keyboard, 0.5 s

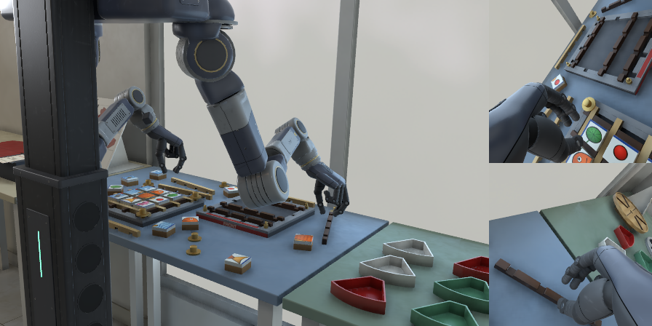R 243 434 1311, 0 100 -1, 97 0 -24, 19, tips 15 30 125, 24 64 125, 6 64 125, -10 41 66, -22 39 60. L -215 370 1476, 0 100 0, -92 0 -40, 19, tips 14 -29 125, 24 -64 126, 7 -64 126, -10 -41 66, -21 -39 59. Base. Camera 491, 1 23 97, 100 -2 0

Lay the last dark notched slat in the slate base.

R> a2 f26 s1 x1 L> x1
